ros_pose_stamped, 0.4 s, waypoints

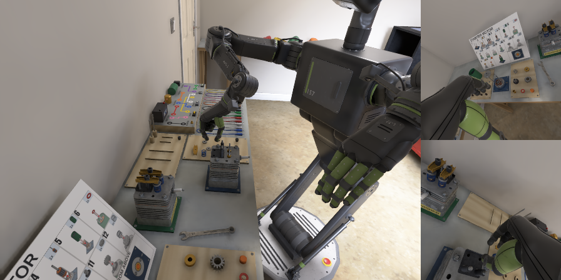R 464 -104 179, -3 5 -100, 77 -63 -5, 9, tips 15 29 124, 15 64 125, 6 43 74, -10 40 66, -21 39 59. L 405 345 339, 0 0 -100, -100 0 0, 96, tips 15 12 123, 21 -106 124, 4 -106 125, -13 -107 122, -28 -104 102. Base. Camera 780 530 652, -36 -74 -56, -90 43 2
right_pose: {position: {x: 0.4641, y: -0.1036, z: 0.1793}, orientation: {x: -0.904, y: -0.427, z: 0.002, w: 0.027}}
right_gripper: {position: 0.0092}
right_thumb: {thumb_x: 0.0145, thumb_y: 0.0293, thumb_z: 0.1240}
right_index: {index_x: 0.0151, index_y: 0.0637, index_z: 0.1254}
right_middle: {middle_x: 0.0064, middle_y: 0.0433, middle_z: 0.0739}
right_ring: {ring_x: -0.0098, ring_y: 0.0400, ring_z: 0.0658}
right_little: {little_x: -0.0215, little_y: 0.0394, little_z: 0.0593}
left_pose: {position: {x: 0.4049, y: 0.3445, z: 0.3389}, orientation: {x: 0.707, y: -0.707, z: 0.000, w: 0.002}}
left_gripper: {position: 0.0960}
left_thumb: {thumb_x: 0.0150, thumb_y: 0.0120, thumb_z: 0.1231}
left_index: {index_x: 0.0211, index_y: -0.1057, index_z: 0.1242}
left_middle: {middle_x: 0.0040, middle_y: -0.1062, middle_z: 0.1253}
left_ring: {ring_x: -0.0126, ring_y: -0.1069, ring_z: 0.1215}
left_little: {little_x: -0.0282, little_y: -0.1044, little_z: 0.1022}
base: {forward: 0.0000, left: 0.0000, turn_left: 0.000}

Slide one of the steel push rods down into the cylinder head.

right_pose: {position: {x: 0.4825, y: -0.1445, z: 0.1976}, orientation: {x: -0.914, y: -0.405, z: -0.001, w: 0.017}}
right_gripper: {position: 0.0093}
right_thumb: {thumb_x: 0.0145, thumb_y: 0.0294, thumb_z: 0.1240}
right_index: {index_x: 0.0151, index_y: 0.0647, index_z: 0.1254}
right_middle: {middle_x: 0.0062, middle_y: 0.0433, middle_z: 0.0740}
right_ring: {ring_x: -0.0098, ring_y: 0.0399, ring_z: 0.0658}
right_little: {little_x: -0.0208, little_y: 0.0395, little_z: 0.0587}
left_pose: {position: {x: 0.4047, y: 0.3448, z: 0.3389}, orientation: {x: 0.707, y: -0.707, z: 0.000, w: 0.002}}
